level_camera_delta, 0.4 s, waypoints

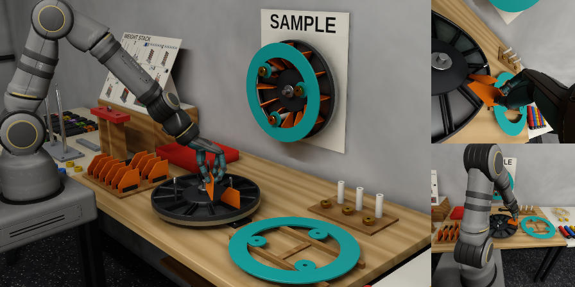R -31 497 1221, 2 99 -17, 99 1 17, 0, tips 13 32 105, 18 44 106, 3 46 105. Base. Camera 1430, -1 31 95, 100 4 0

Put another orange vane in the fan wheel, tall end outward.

R500530500500500500499t501507498i499494498m500499499 B500500500
